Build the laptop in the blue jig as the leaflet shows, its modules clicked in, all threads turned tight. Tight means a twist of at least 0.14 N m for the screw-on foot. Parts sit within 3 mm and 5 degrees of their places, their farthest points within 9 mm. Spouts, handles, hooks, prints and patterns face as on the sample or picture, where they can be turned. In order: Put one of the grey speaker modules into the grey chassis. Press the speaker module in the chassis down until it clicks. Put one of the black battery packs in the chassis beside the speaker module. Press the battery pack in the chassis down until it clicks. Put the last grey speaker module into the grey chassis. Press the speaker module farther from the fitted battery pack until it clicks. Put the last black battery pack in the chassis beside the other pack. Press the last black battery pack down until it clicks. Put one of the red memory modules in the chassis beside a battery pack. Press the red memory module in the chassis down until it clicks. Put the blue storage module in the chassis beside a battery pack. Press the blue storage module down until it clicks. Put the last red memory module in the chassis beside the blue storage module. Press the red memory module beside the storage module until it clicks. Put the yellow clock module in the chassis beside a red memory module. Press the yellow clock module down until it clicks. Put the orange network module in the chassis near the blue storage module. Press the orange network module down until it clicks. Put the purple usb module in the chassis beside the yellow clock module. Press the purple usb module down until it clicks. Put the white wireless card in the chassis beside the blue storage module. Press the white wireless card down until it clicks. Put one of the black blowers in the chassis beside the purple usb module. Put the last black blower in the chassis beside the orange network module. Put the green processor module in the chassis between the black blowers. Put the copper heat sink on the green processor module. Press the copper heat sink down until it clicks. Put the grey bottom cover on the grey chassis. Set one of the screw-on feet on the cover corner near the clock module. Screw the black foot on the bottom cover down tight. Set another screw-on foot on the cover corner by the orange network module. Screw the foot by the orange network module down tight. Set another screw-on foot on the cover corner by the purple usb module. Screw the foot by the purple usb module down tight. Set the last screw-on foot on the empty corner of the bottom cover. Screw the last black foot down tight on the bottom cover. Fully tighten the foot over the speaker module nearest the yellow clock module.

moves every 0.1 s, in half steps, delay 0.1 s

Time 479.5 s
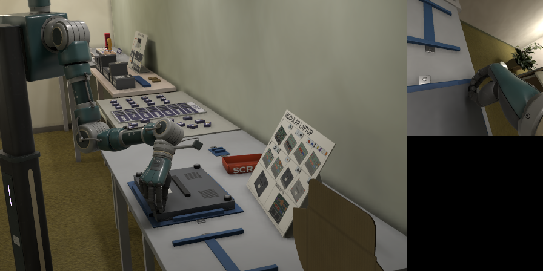C517 R463672632499600497465497406015t516532624i523562625m506562624r491540560l480539554e401639702

R499500502500526500500t501520493i499490497m500490496r500501497l500500498
R499500502500538500500t501517494m500491497l500501498
R499500502500544500500t502516495i498491497m500492497
R499500502500546500500t503515496i498492498r499501498l500501499
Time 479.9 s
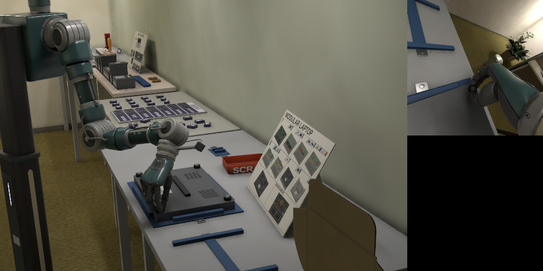C517 R463672632499600498445497417015t512532623i524561625m506562625r491541558l479540552e409638703

R497500503499546502500t505514496i498493498
R499500504499538502500i499494498r499501499l500501499
R499500504500528500500t508514496m500492497r500502499l500501499
R499500504500520500500
